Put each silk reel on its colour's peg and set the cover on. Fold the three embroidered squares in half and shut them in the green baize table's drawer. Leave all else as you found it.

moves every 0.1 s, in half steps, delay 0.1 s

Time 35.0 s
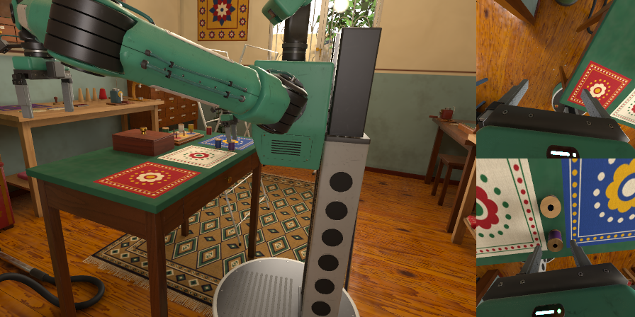C517 R494585580513599495537500593059e561521641 L384532423500600499520501598110e448491361

R501546503
R502536501e465498503 Le505510489
R502522501
R501510503
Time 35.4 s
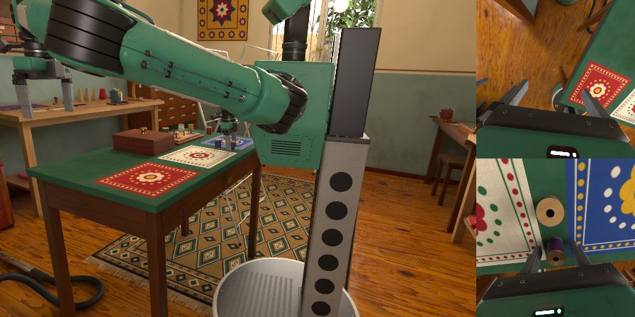C517 R494593580513599495537500593059e560521642 L384532423500600499520501598110e448491361

hold
hold
R502502501500500500493
hold
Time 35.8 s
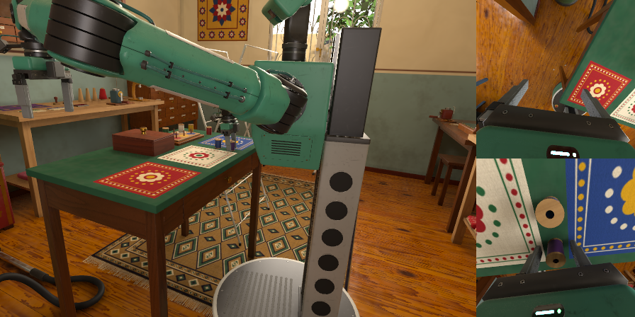C517 R494593580513599495537500593054e560521642 L384532423500600499520501598110e448491361

R501502503498500499493
hold
R503502504500500500493
hold
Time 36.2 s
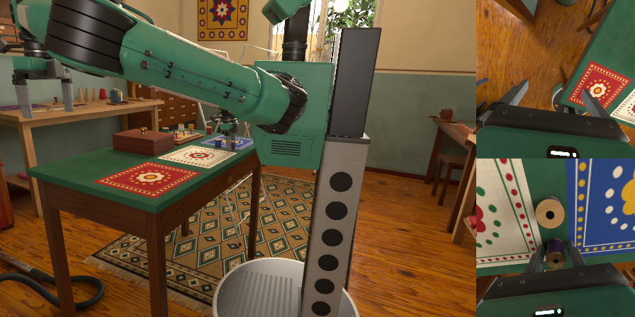C517 R494593580513599495537500593040e560521642 L384532423500600499520501598110e448491361

R502502501500500500493
hold
R502502501500500500493
hold
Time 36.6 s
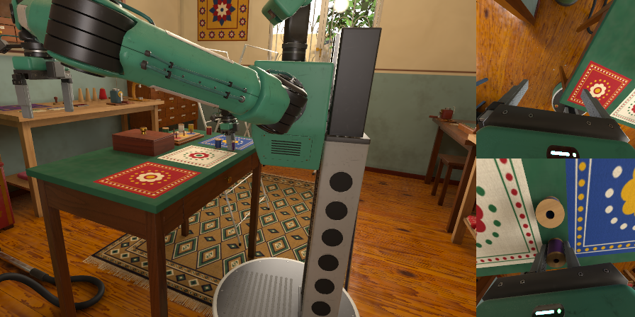C517 R494593580513599495537500593032e559521642 L384532423500600499520501598110e448491361

R501502503499500502493
R501502503499500502504
hold
hold
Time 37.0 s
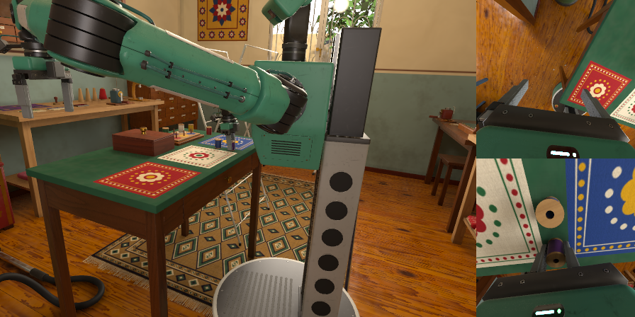C517 R494593580513599495537500593032e560521642 L384532423500600499520501598110e448491361

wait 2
R504486502
R504466502
R501450503
R498438504
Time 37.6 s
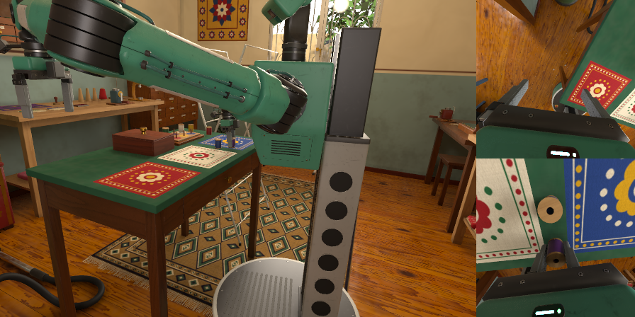C517 R494586580512599495537500593032e562521641 L384532423500600499520501598110e448491361

R491428509
R481426515
R462440528
R443458539
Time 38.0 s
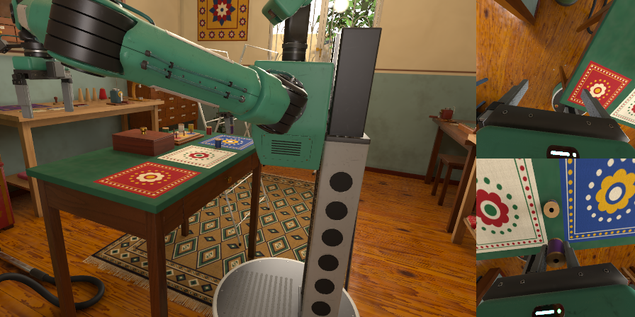C517 R489570584512599495537500593032e560519642 L384532423500600499520501598110e448491361

R434480543
R430494548e430480501
R428502547
R427502549502500501500
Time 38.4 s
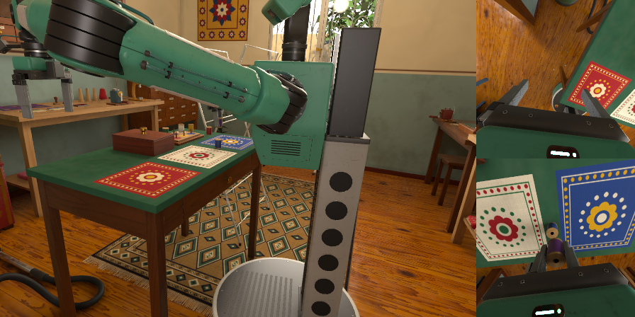C517 R474567593513599494537501593032e550516642 L384532423500600499520501598110e448491361

R429504550
R428504547
R428504547
R430502548
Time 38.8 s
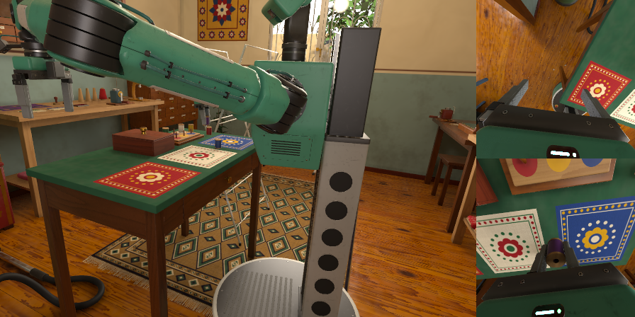C517 R457567604513599495537500593032e538515641 L384532423500600499520501598110e448491361

R429502550e430482488
R428502547
R428502547
R430504548
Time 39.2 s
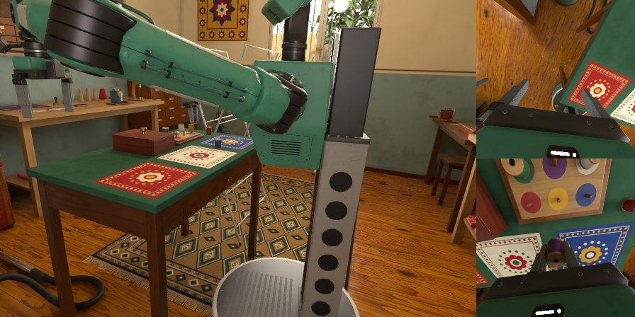C517 R441567614513599494537500593032e525513639 L384532423500600499520501598110e448491360

R429502550
R429504550
R428508547
R431514544e421492465
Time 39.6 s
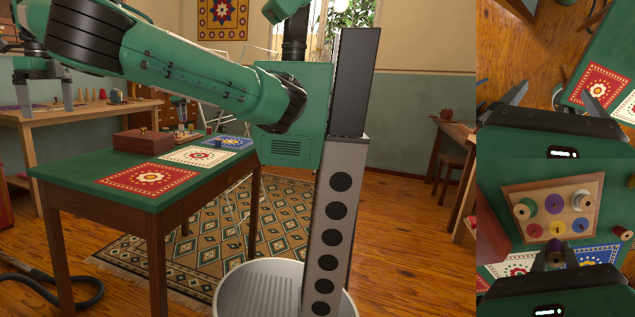C517 R424568624513599494537500593032e511513634 L384532423500600499520501598110e448491360

R444524537
R459532529
R480536519
R494532508500500500500
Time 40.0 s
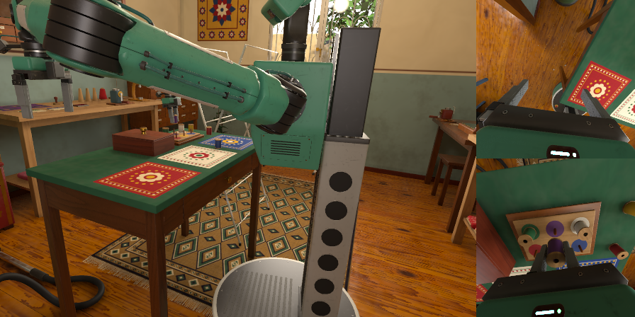C517 R414574631513599495537500593032e501515629 L384532423500600499520501598110e448491360

R501520503
hold
hold
hold
R501506503
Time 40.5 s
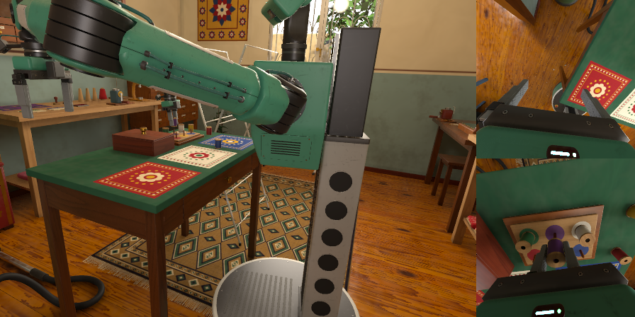C517 R414576631513599495537500593032e500516629 L384532423500600499520501598110e448491360

R499510502499502502500
R500512500
R502512501
R502514501
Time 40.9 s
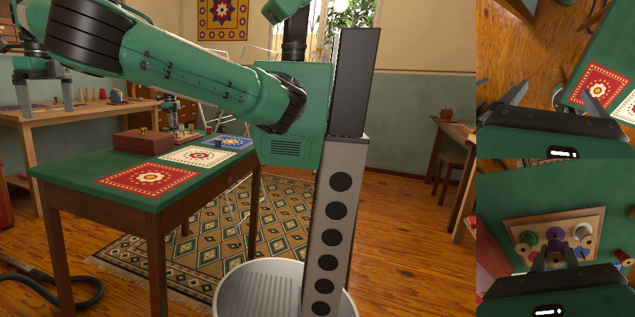C517 R414578631513599494538500593032e500517629 L384532423500600499520501598110e448491360

R502514501
R502512501
R502510501
R501512503
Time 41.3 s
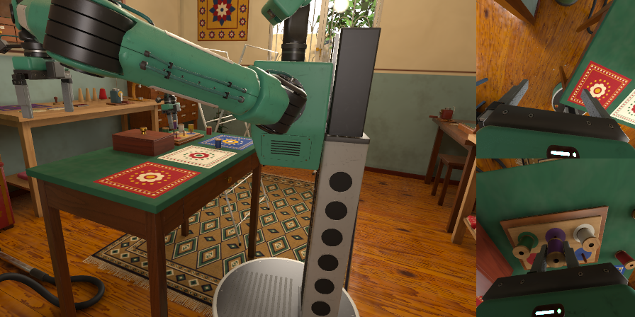C517 R414580631513599494538500593032e500518629 L384532423500600499520501598110e448491360

R501512503
R502512501
R502512501
R502512501
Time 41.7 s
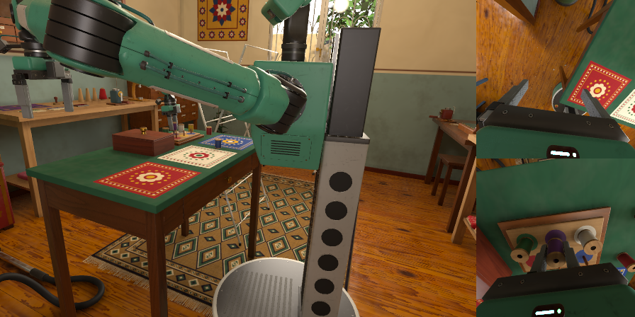C517 R414583631513599494538500593032e500519629 L384532423500600499520501598110e448491360

R502512501
R502512501
R502512501
R501512503
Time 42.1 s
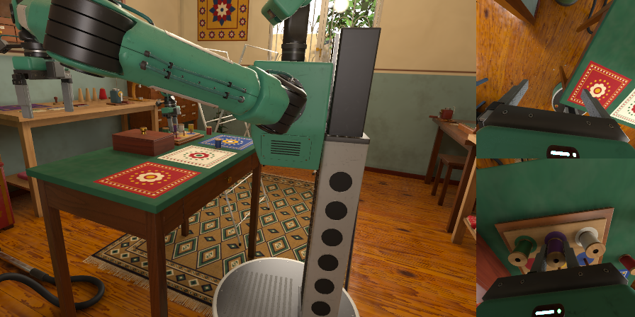C517 R414585631513599494538500593032e500520629 L384532423500600499520501598110e448491360

R501512503
R502512501
R502510501
R502510501
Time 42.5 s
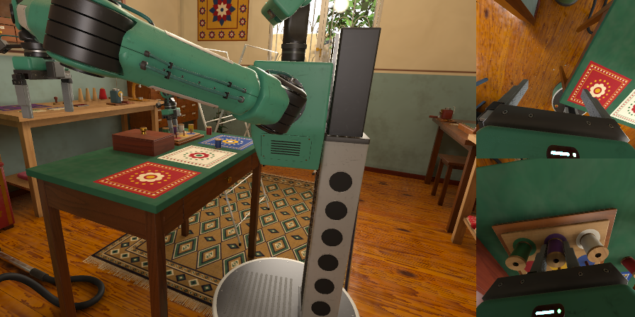C517 R414587631513599494538500593032e500520629 L384532423500600499520501598110e448491360

R502508501
R502502501
hold
hold
hold
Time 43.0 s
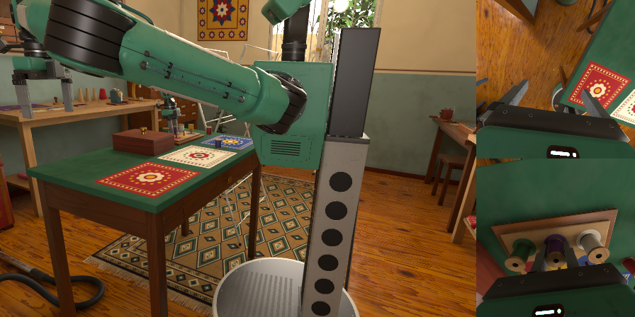C517 R414587631513599494538500593032e499520629 L384532423500600499520501598110e448491360

hold
hold
R502502501500500500521
hold
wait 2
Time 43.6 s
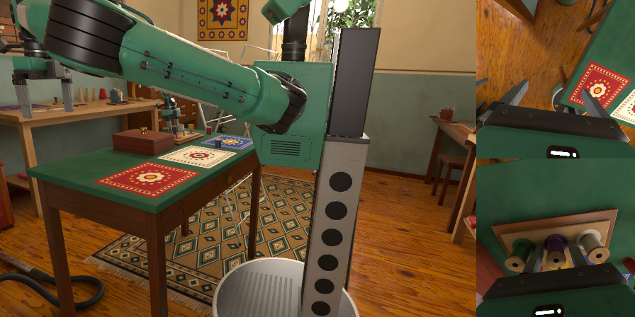C517 R414587631513599494538500593053e500520629 L384532423500600499520501598110e448491360

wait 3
R501496503
R501488503
R502476501
R502464501
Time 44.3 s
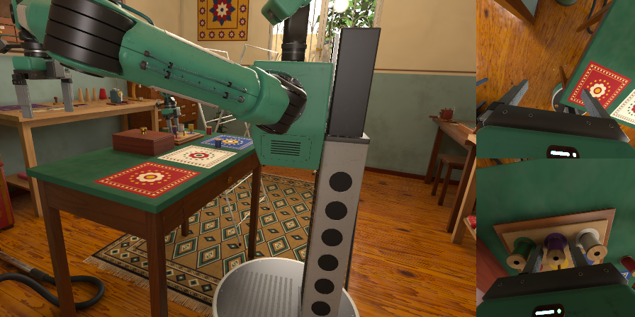C517 R414584631513599494538500593053e500519629 L384532423500600499520501598110e448491360

R502454501
R504450502
R503464504
R501486503 L504500502
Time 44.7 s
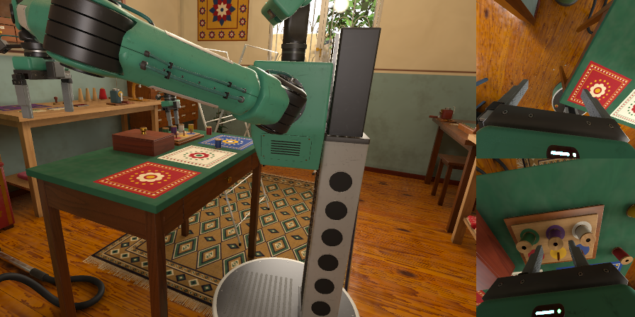C517 R414574631513599495538500593053e501516629 L384532423500600499520501598110e448491360

hold
hold
R508486497
R515470492
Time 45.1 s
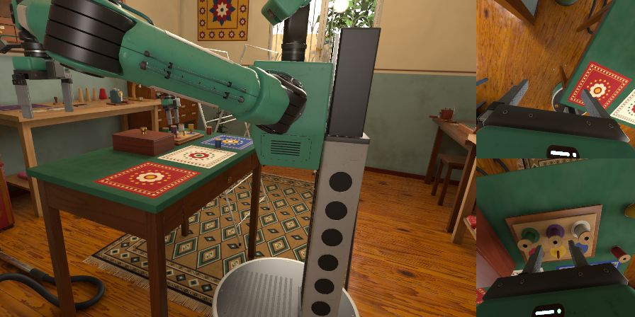C517 R415573630513599494538500593053e501515630 L384532423500600499520501598110e448491360

R534470481501500503500
R554480467
R570490459503500504500
R577498453502500505503
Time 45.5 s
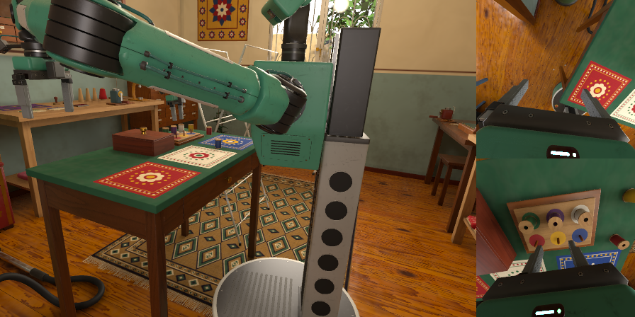C517 R425567623511599496538499593053e513513635 L384532423500600499520501598110e448491360

R580502450500500504500e559494520
R578504450500500504500e555494516
R578504450500500504500e554496513
R580504450501500503500
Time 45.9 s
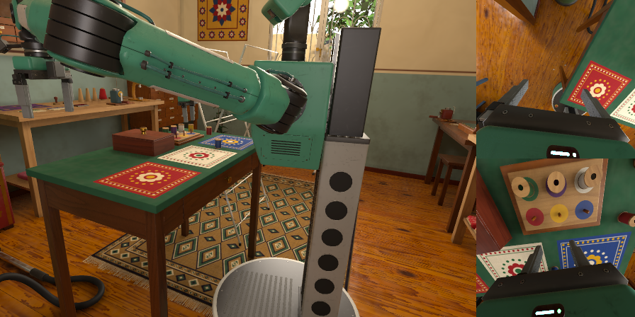C517 R442567612506600498538500593056e529513640 L384532423500600499520501598110e448491360

R580502450501500503500
R580504450500500504503
R580504450500498504500
R580504450501498503500
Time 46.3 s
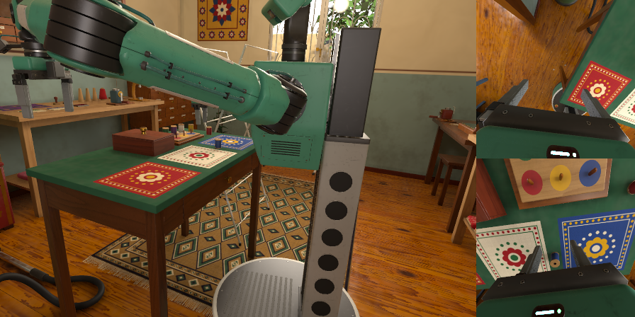C517 R459567600503600499537500593059e543516642 L384532423500600499520501598110e448491360

R578510451500500504500
R574520454500500504500
R557536466
R537548478500500500500
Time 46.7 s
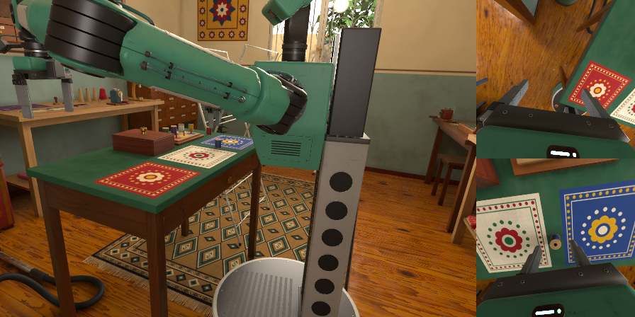C517 R474571591500600501537500593059e554518642 L384532423500600499520501598110e448491361

R519546489
R508536497
R504522502
hold
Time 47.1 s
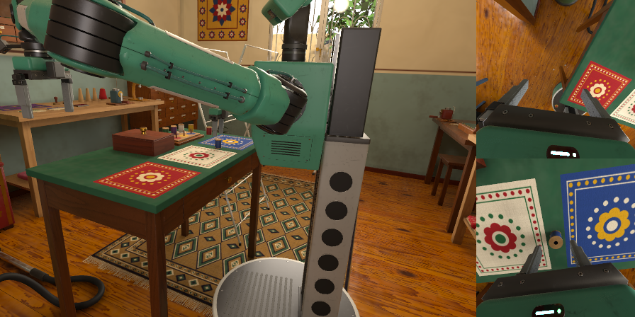C517 R477579589500600501537499593059e555519642 L384532423500600499520501598110e448491361

hold
hold
R502510501
R504520502
R504532502
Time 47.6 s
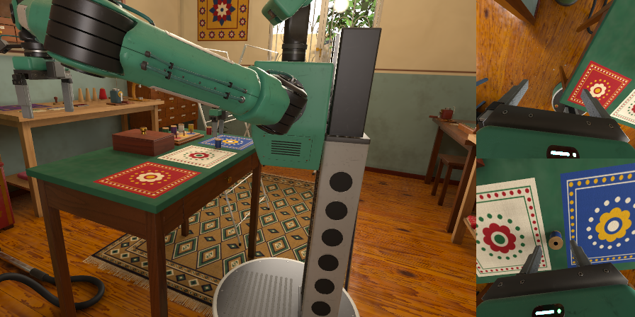C517 R477580589500600501537499593059e555520642 L384532423500600499520501598110e448491361

R504542502499500502500
R504546502
R504544502
R504534502
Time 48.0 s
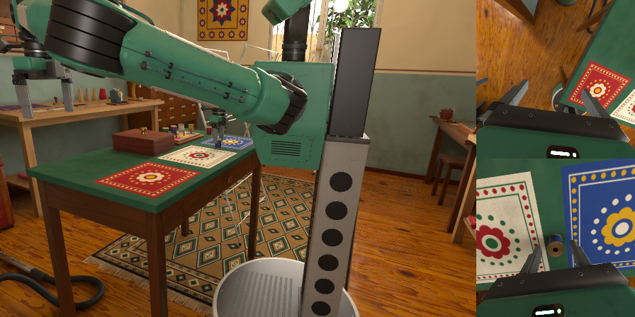C517 R477589589500600500537500593059e555521642 L384532423500600499520501598110e448491361

R502522501e471496504
Re472494502
hold
hold
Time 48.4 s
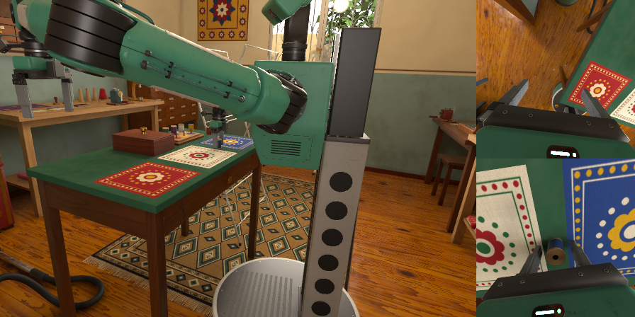C517 R477592589500600500537500593059e554521642 L384532423500600499520501598110e448491360

R504502502498500499493
hold
R501502503500500500493
hold
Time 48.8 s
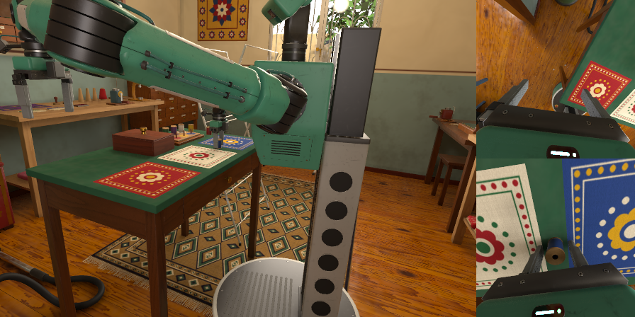C517 R478592589500600500537500593045e554521642 L384532423500600499520501598110e448491361

R502502501500500500493
hold
R502502501499500502493
hold
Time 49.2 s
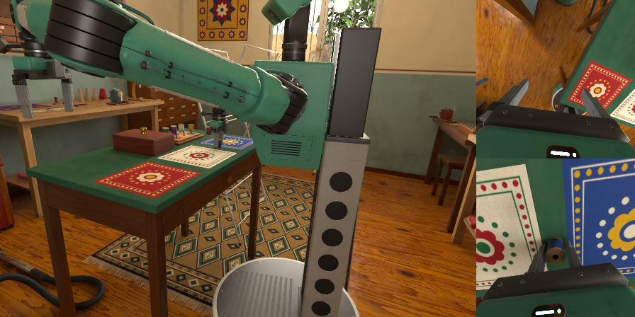C517 R478592589500600500537500593032e554521642 L384532423500600499520501598110e448491361

R501502503500500500493
hold
hold
R502502501500500500504
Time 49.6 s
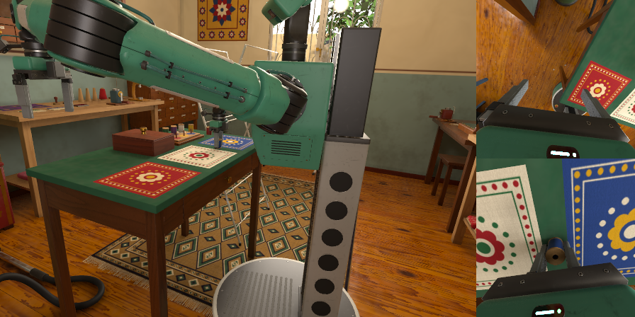C517 R477592589500600500537500593032e554521642 L384532423500600499520501598110e448491361

hold
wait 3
R503486504
R503466504
R502450501
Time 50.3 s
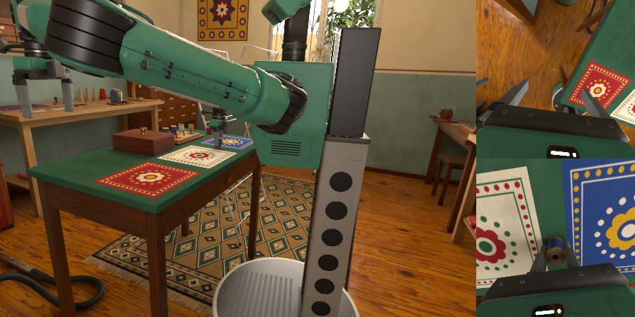C517 R477588589500600500537500593032e555520642 L384532423500600499520501598110e448491361

R500438504
R493428514
R484428523
R471444541
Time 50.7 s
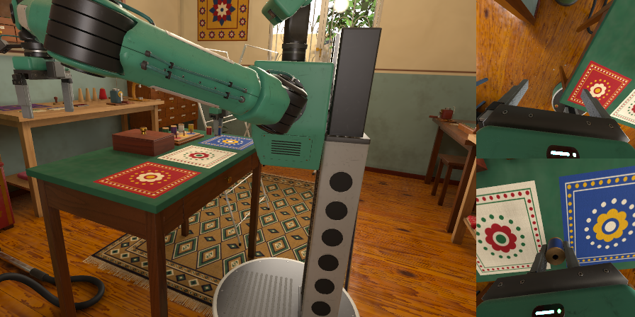C517 R475573591500600500537500593032e556519642 L384532423500600499520501598110e448491360

R458464557
R450482565
R448496568e453488499
R448502568e453484499
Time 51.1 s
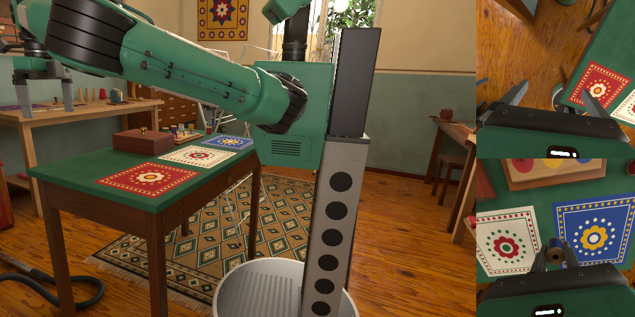C517 R465567605500600499537500593032e552517642 L384532423500600499520501598110e448491361

R448502570
R446502569
R446504569
R447504567
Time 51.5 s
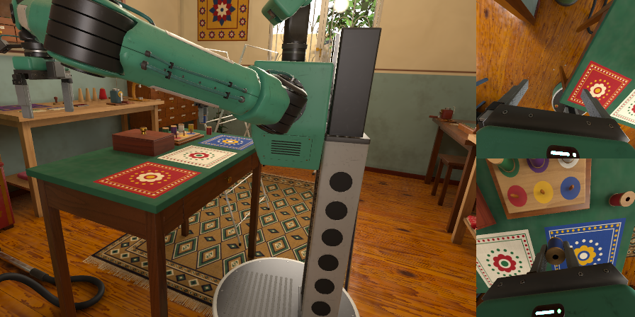C517 R452567620500600499537500593032e544516642 L384532423500600499520501598110e448491360

R448504568
R448506568
R449512566
R458526553
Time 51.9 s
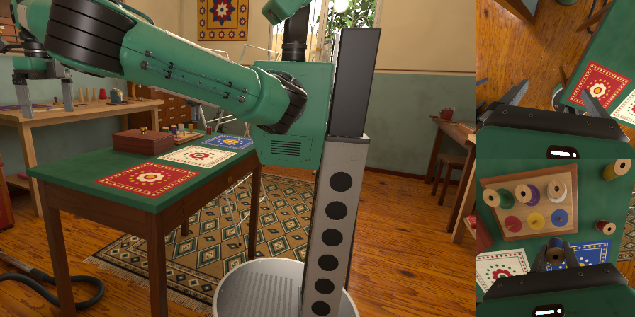C517 R441568635500600499537500593032e534515641 L384532423500600499520501598110e448491360

R472534539
R486536524
R495532511
R501520503500502500500
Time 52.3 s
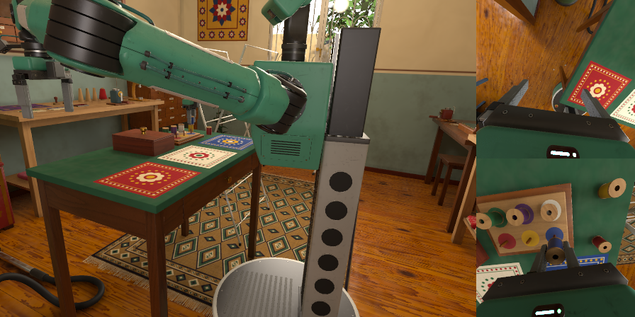C517 R436575640500600500537500593032e530517640 L384532423500600499520501598110e448491360

hold
hold
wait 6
R500506500
R501510498500498500500e488488496
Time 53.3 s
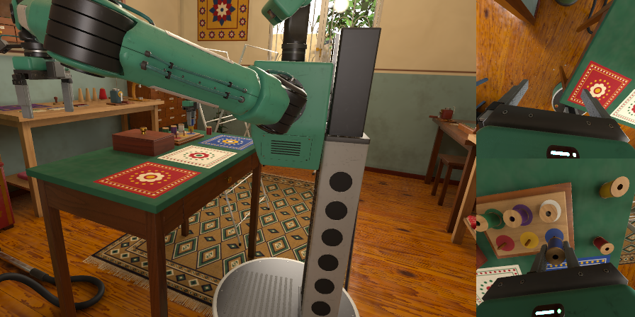C517 R436576640500600500538500592032e529517640 L384532423500600499520501598110e448491360

R502512496e490490497
R502510496
R503512499
R502514501
